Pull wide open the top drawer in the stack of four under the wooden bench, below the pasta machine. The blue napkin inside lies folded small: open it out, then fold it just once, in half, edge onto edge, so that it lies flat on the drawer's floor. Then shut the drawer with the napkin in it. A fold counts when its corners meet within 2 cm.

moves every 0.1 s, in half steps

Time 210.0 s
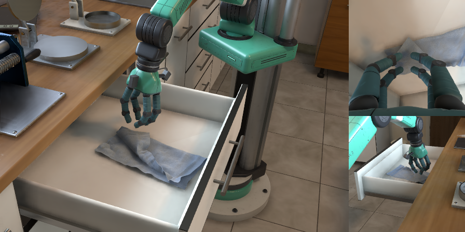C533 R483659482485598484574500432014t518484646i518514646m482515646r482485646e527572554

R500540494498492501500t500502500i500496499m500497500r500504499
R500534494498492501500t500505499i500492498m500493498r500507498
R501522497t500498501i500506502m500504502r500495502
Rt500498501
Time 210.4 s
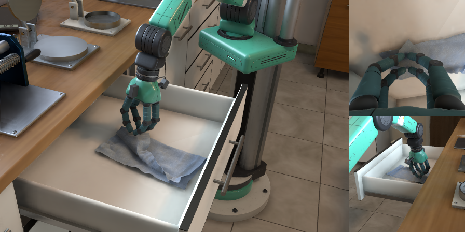C533 R483665481486598483576500435007t518487645i518510645m482512645r482489645e526575552

hold
hold
hold
R500508500495500504500
R501516502492500507500
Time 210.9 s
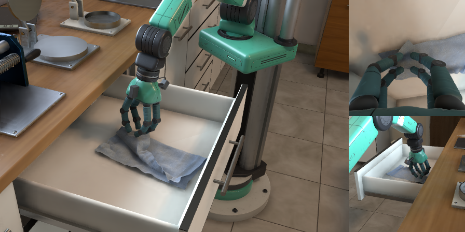C533 R483665481485597482576500435014t518485646i518515646m482515646r482485646e526575553

R501522502492500507500
R501522502494500507500
R500522500
R502518499
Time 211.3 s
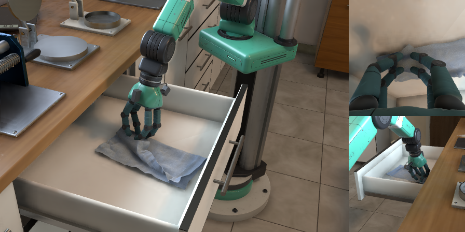C533 R483670481481596478576500435014t518485646i518515646m482515646r482485646e527574553

R500512500
hold
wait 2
Rt500504500i500496500m500495500r500504500
hold
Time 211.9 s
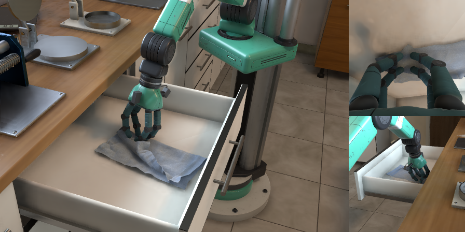C533 R483671481481596478576500435012t518486646i518514646m482515647r482485646e527574553

Rt500504500m500495500
R500504500t500504501i500496501m500495500r500504501
Rt500504501m500495500r500504501
Rt500504500i500496500m500495500r500505500
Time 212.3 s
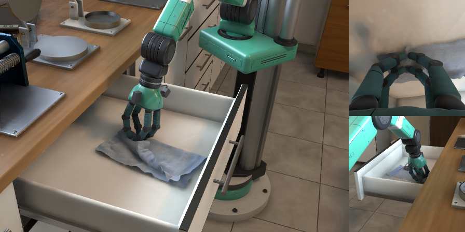C533 R483670481481596478576500435002t518492647i518510647m482508647r482490647e527574553

Rt500506500i500495500m500495500r500506500
Rt500506500i500495500m500495500r500506500
Ri500494500m500494500r500506500
Rt500504498i500496498m500496498r500505498
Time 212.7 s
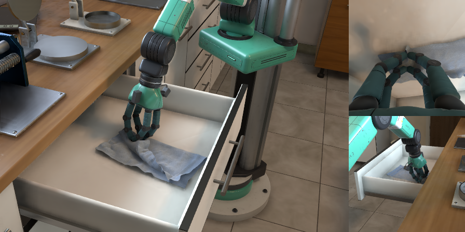C533 R483670481481596478576500435000t518494648i518509648m482506648r482493649e527574553

Rt500509496i500489495m500490495r500511495
Rt500512495i500485494m500485493r500515493
Ri500485494
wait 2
R497492499
R494476496
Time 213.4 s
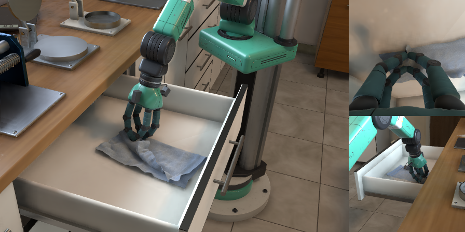C533 R483669481481596478576501435000t518495648i518509648m482505648r482494648e527574553

R493464494
R494464496
R497478497
R497492499
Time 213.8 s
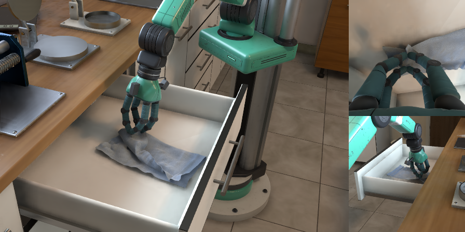C533 R482664480481596478576500435000t518495648i518509648m482505648r482494648e527572554

hold
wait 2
R503514503
R506528504
R508538505
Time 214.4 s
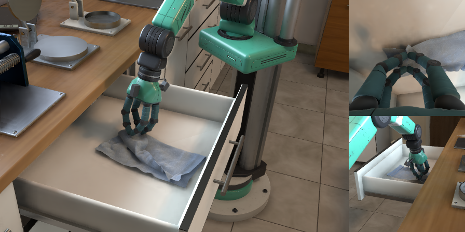C533 R482666481481596478576500435000t518495648i518509648m482505648r482494648e527573553

R506532504
R503520503
hold
hold
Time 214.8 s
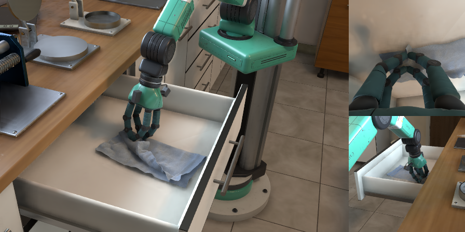C533 R483670481481596478576500435000t518495648i518509648m482505648r482494648e527574553

hold
Rt500508496i500488495m500490495r500511495
Rt500500497i500496497m500499497r500502497
Rt500492498i500504498m500508498r500493498
Rt500491499i500506499m500510499r500491499
Rt500491500i500508500
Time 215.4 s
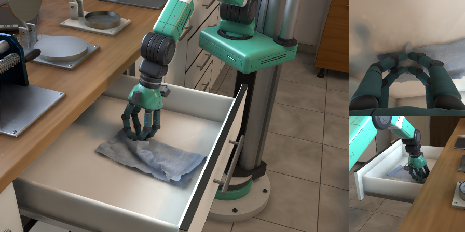C533 R483671481481596478576500435009t518487646i518512646m482512646r482488646e527574553

Rt500493500i500505500
Ri500503500
Ri500502501
Rt500501500i500499500m500498499r500503499
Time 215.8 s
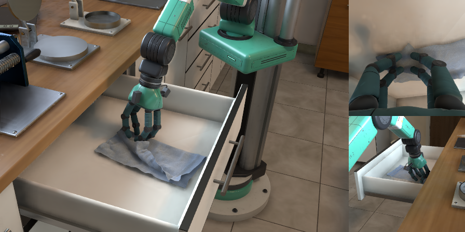C533 R483671481481596478576500435017t518482646i518516646m482515647r482485647e527574553

Rt500506499i500493498m500491497r500509497
Rt500511496i500486494m500485494r500516493
Rt500511495i500484493m500484493r500516493
Rt500506498i500491497m500492497r500508497
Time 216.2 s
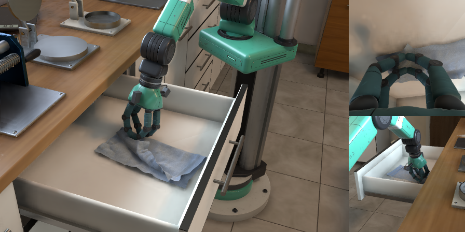C533 R483671481481596478576500435000t518492643i518504642m482506643r482495643e527574553

Rt500500501i500500501m500497500r500503500
Rt500498502i500503502m500500501r500500501
Ri500504502m500500501r500500501
R503490501500498500500t500494502i500510503m500508502r500491502
R506476504500496500500t500495502i500509503
R509468507501490497500
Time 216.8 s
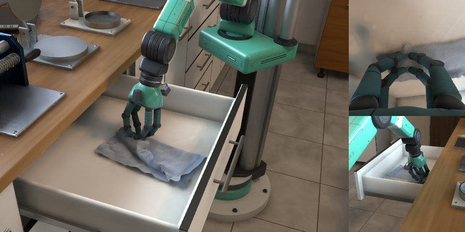C533 R483669481481596478577500436010t518486646i518512646m482512646r482488646e527573553

R513472510503486497500
R513482510503484497500
R512486508504486499500
hold
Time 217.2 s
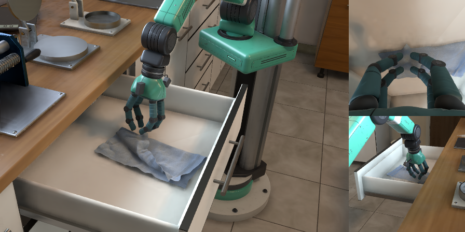C533 R486664483485596478583500444014t518485647i518515647m482515646r482485646e528569556

R501498502502496499500
R500500500
hold
hold
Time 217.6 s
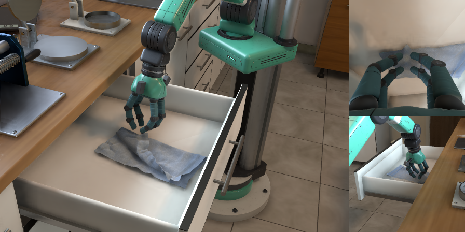C533 R486664483486597479584500445014t518485647i518515647m482515646r482485646e528569556

R500512500503498497500
R501526502507496495500
R501534502507494495500
R501532502506496498500
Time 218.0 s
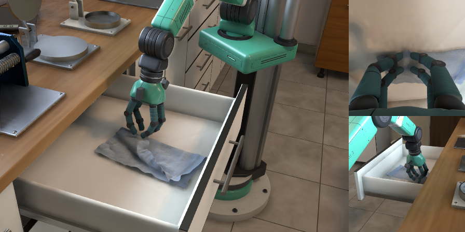C533 R487668484489598481585500448014t518485647i518515647m482515646r482485646e527572554

R500524500
R500520500
hold
R500506500
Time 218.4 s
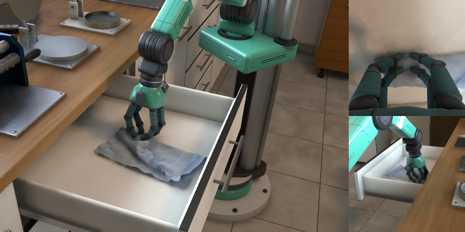C533 R486671484489598482585500448014t518485647i518515646m482515646r482485646e526574553

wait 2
Rt500505500i500496500m500496500r500504500
hold
Rt500505500i500495500m500496500r500504500
Rt500505500i500495500m500495500r500505500
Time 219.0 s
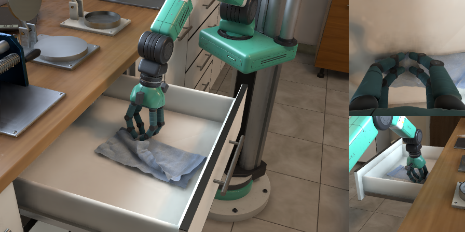C533 R486671484489598482585501448007t518489647i518512646m482511646r482488646e526574553

Rt500505500i500495500
Rt500506500i500495500m500495500r500505500
Rt500506500i500495500m500495500r500505500
Rt500506500i500495500m500495500r500505500
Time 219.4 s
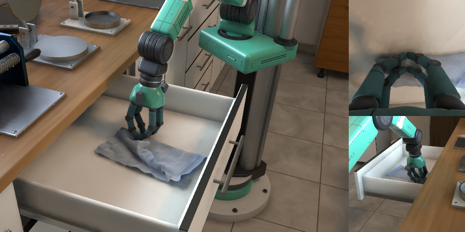C533 R486671484488598483585501448000t518493648i518508647m482507647r482493647e526574553

R502508499499500498500t500507499i500494499m500495500r500505500
Rt500503498i500498499m500493499r500507499
Rt500507497i500493497m500494497r500506497
Rt500511495i500487494m500489494r500511494
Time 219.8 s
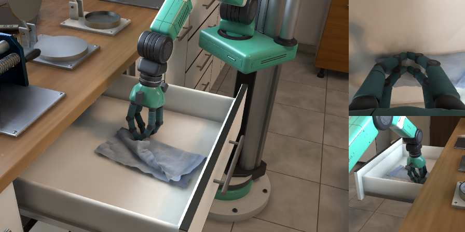C533 R486671484489598482585500448000t518493648i518508648m482506648r482494648e526574553

Rt500513495i500485494m500487493r500513493
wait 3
R507502508
R513494516
R511480517
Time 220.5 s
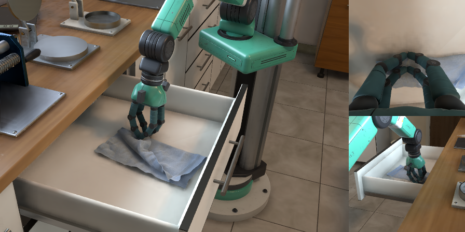C533 R487671485489598483585500448000t518494648i518508648m482505647r482494647e527573554

R504468509
R501474502t500509496i500488495m500491496r500509496
Rt500508497i500490496m500493497r500507497
hold
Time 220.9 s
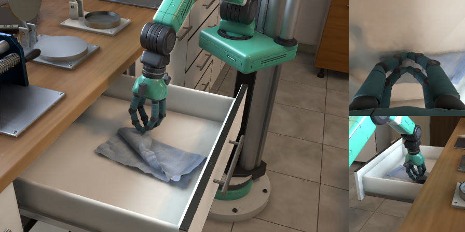C533 R488666486489598482585500448000t518494648i518508648m482506647r482494647e528569556

hold
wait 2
R492484497500508504500
R484466491498518507500
R473450485494530513500
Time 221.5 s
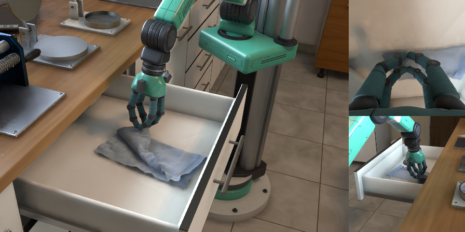C533 R486662485485597482581502442000t518494649i518508648m482506647r482494647e528569556

R466450479492536518500
R460454475490540523500
R457464472488540524500
R452476471486540525500
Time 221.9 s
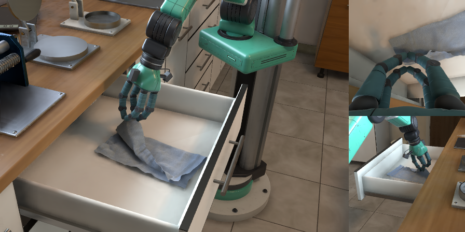C533 R477654480466592482562508422000t518494649i518508648m482506647r482494647e531568555

R452484471486540525500
R452496469484538525500
R449506468482538524500t501509496i500489495m500491496r500509496
R446522467480534521500t501508496i500490496m500492497r500508497
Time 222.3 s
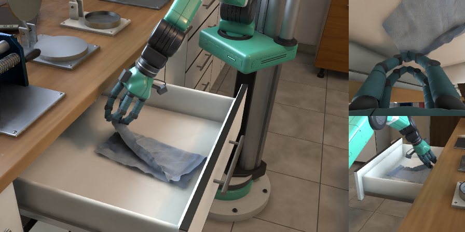C533 R467653474448584484539506408000t518494648i518509648m482506647r482494647e531575550

R449530468481530516500i500489495m500491496r500509496
R458536475485522510500t501509496i500488495m500490496r500510496
R469532482489514504500m500491496r500509496
R484520491t501508497i500490496m500492497r500508497
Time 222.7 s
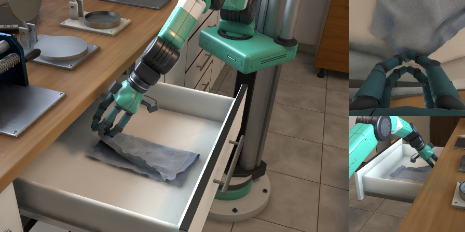C533 R460659470441579484526500404000t518494648i518508648m482506647r482494647e528586545

R492508497496502501500
hold
hold
hold
R497508497
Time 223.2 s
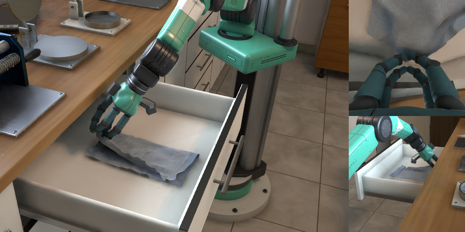C533 R459659470440579483526499403000t518494648i518509648m482506648r482494648e528587545

R496512495
R497512497
hold
hold
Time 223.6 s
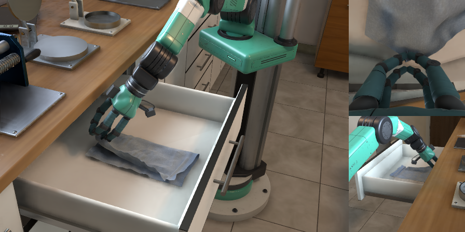C533 R459661469440579483526499403000t518494648i518509648m482506648r482494648e528589544

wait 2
Rt501503497i500495497m500497497r500503497
Rt501494498i500503498m500506499r500495499
Rt500489498i500509498m500511499r500489499
Rt500488499i500510499m500511500r500489500
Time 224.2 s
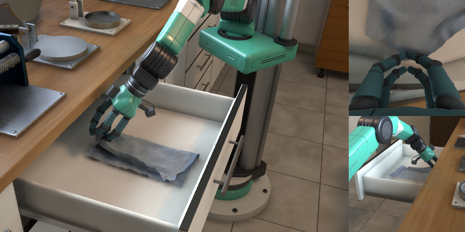C533 R459661469440579483526499403005t519489647i518510646m482510646r482490646e528589544

Rt500492500
Rt500497500
hold
Ri500500501
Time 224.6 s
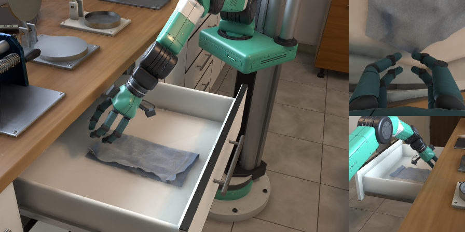C533 R459661469440579483526499403020t518482646i518518647m482518647r482482647e528589544

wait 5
R500498500
R510486503
R519470505
R529456508
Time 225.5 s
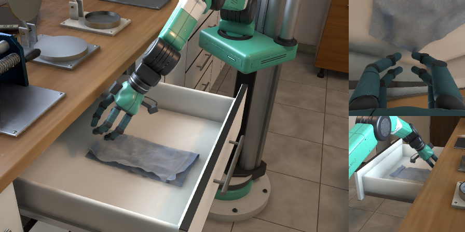C533 R461658470440578483526499403020t518482646i518518647m482518647r482482647e529586545

R531452509
R533450509
R533452509
R529456508
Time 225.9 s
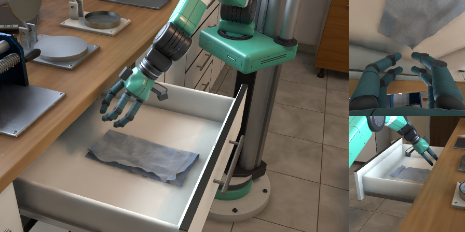C533 R467648472440578483526499403020t518482646i518518647m482518647r482482647e533577548

R522466507
R514478503
hold
hold
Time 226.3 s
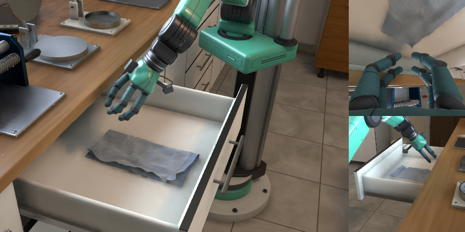C533 R470644472440579483526499403020t518482646i518518647m482518647r482482647e535573549

hold
R486516491500498504500t500504500i500494500m500495500r500505500
R469534480497496510500
R454552471497494514500t500504500i500494499m500495500r500505500
R451554468496492517500t500504500i500494499m500495500r500505500
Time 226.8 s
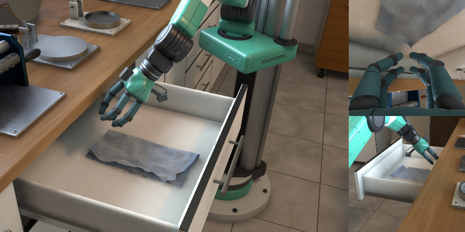C533 R464650469437575481528499404011t518485646i518513647m482513647r482486647e533579547

R454554469496492517500t500504500i500494500m500495500r500505500
R454552471497494514500t500504500m500495500r500505500
R458546475499496509500t500504500i500495500m500494500r500505500
R462540480t500504500i500496500m500495500r500505500
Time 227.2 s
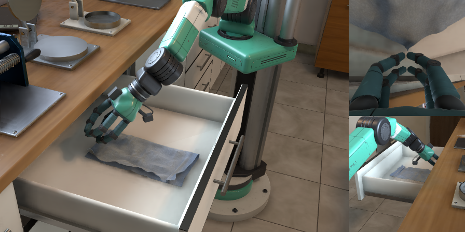C533 R456660463431569477532500405001t518490646i518507647m482508647r482492647e529592543

R471534486499498503500t500504501r500504500
R477530490t500505500
R484524491t500508496i500487494m500486494r500513494
R487522494t500519489i500471483m500470483r500529483
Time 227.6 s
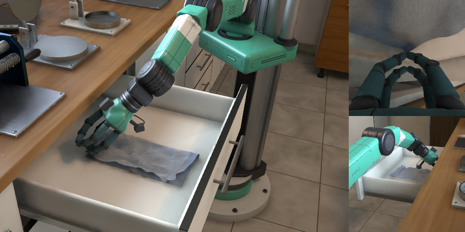C533 R451665461431568476533500406000t518494647i518506648m482506647r482494647e526602541

R490520495t500528481i500458469m500458469r500541469
R490518497t500530479i500457465m500457465r500544465
R493512498i500457465
Rt500529480
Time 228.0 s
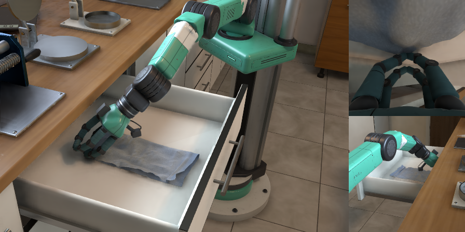C533 R449669460431568476533500406000t518495646i518504647m482504647r482495647e525607540

R499500498
Rt500524485i500463473m500463473r500537473
Rt500521488i500466478m500467478r500533478
Rt500522487i500466477m500466477r500534477
R500502500t500517491i500473484m500473484r500527484
R500504500t500514493i500477487m500477487r500523487
R500506500
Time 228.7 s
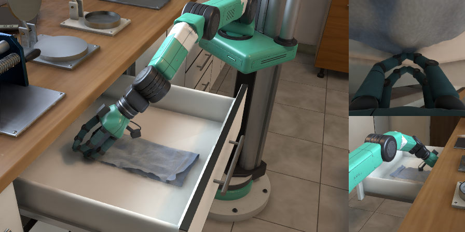C533 R449669460431568476533500406000t518494646i518504647m482504647r482495647e525607540

hold
Rt500518490i500472483m500472483r500528483
Rt500521488i500468479m500468479r500532479
Rt500523486i500465476m500465476r500536476
R501504502t500527482i500460469m500460469r500540469
R506492504t500530479i500457465m500457465r500543465
R513480506
R520464507t500527482i500460469m500460469r500540469
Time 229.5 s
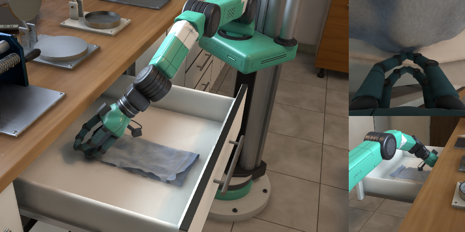C533 R450668460431568476533500406000t518495646i518504647m482504647r482495647e525604541

R528458511t500521488i500466478m500467478r500534478
R535456512t500520489i500469480m500469480r500531480
R542456514t500523487i500465476m500465476r500535476
R537462512t500525484i500461471m500462471r500539472
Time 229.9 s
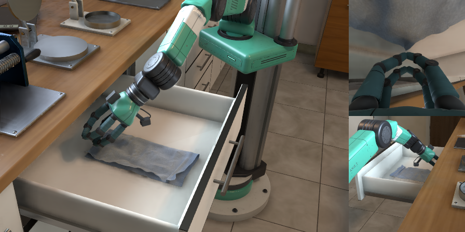C533 R456659463431568476533500406000t518495646i518504647m482504647r482495647e529592543

R530472510t500528481i500460468m500460468r500541468
R515486505t500529480i500458466m500459466r500543466
R507494502t500526482i500462469m500462469r500539469
Rt500520487i500469478m500469478r500532478
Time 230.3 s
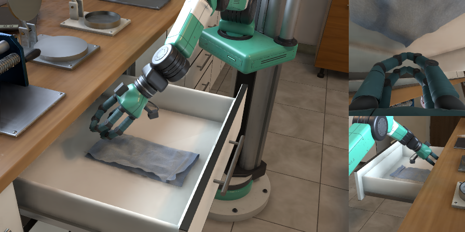C533 R460655464431568476533500406000t518495645i518504647m482504647r482495647e532586544

Rt500513492i500478486m500478486r500523486
Rt500506496i500488493m500488493r500513493
Rt500504496i500491494m500490493r500510493
Rt500498499i500500498m500500497r500501497
Rt500490501i500511501m500510500r500490500
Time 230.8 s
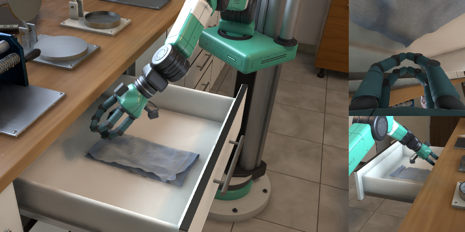C533 R460656464431568476533500406000t518492645i518505645m482507645r482494645e532586544

Rt500488501i500515502m500514501r500486501
Rt500491502i500512502m500511502r500489502
Rt500497501i500506501m500505501
Rt500501500i500501500r500499500
Ri500499500m500499500r500501500
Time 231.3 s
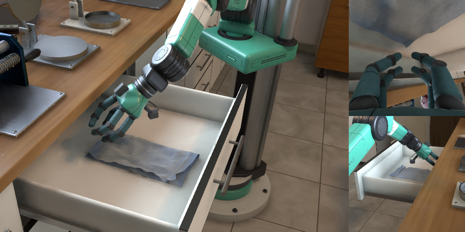C533 R460656464431568476533500406018t518483646i518517647m482517647r482483647e532586544

hold
Rt500501500i500498499m500499500r500502500
Rm500499500
R502500499m500499500
R515498494501492497500t500501500m500499500
R530498488504482494500i500499500m500499500r500501500
R550494480507468491500m500499500
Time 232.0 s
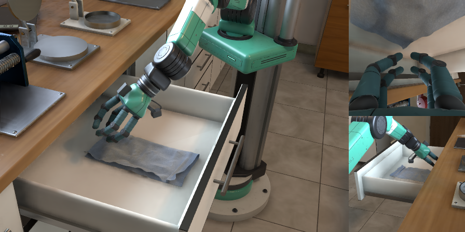C533 R464655462434570472540501408015t518484646i518515646m482516647r482484647e532584544

R563494474511460489500
R573496467513456489500t500501501
R577500466512456487500
R580504463510456487500
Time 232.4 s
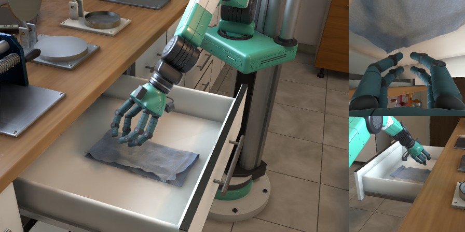C533 R478655456450577461565504424014t518485647i518515646m482515647r482485647e535579546

R581504460510456487500
R578508457510458487500
R575512456511460489500
R574514458509464490500
